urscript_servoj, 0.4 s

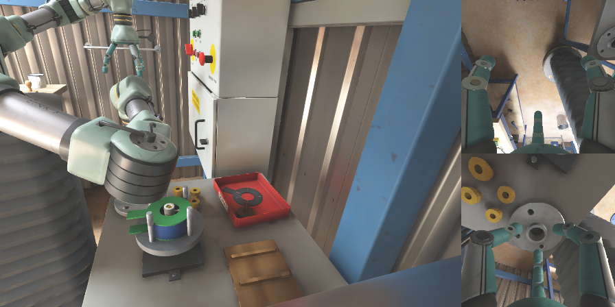R joints 63 43 -74 132 -151 126 58, 357 -175 87, -1 0 -100, -95 30 0, 57, tips 0 -38 146, 30 18 146, -31 18 146. L joints 117 46 -96 109 -108 119 -54, 439 221 329, 0 0 -100, 21 -98 0, 142, tips 0 82 147, 71 -41 147, -71 -41 147. Torso joints 379. Base. Camera 235 -782 462, 51 74 -43, 84 -54 5
servoj([1.1065, 0.7517, -1.2895, 2.3078, -2.6284, 2.1999, 1.0112]) # right
rq_move(153) # right
set_thumb([0.000, -0.038, 0.146]) # right
set_index([0.030, 0.018, 0.146]) # right
set_middle([-0.031, 0.018, 0.146]) # right
servoj([2.0368, 0.7963, -1.6680, 1.9111, -1.8914, 2.0760, -0.9414]) # left
rq_move(0) # left
set_thumb([0.000, 0.082, 0.147]) # left
set_index([0.071, -0.041, 0.147]) # left
set_middle([-0.071, -0.041, 0.147]) # left
set_torso([0.379])
set_base([0.000, 0.000, 0.0000])

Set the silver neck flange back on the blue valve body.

servoj([1.0801, 0.6772, -1.3870, 2.2683, -2.6761, 2.1163, 1.1097]) # right
rq_move(144) # right
set_thumb([0.000, -0.039, 0.147]) # right
set_index([0.033, 0.020, 0.146]) # right
set_middle([-0.034, 0.019, 0.147]) # right
servoj([2.0358, 0.7969, -1.6676, 1.9123, -1.8914, 2.0752, -0.9403]) # left
set_base([0.000, 0.000, 0.0003])
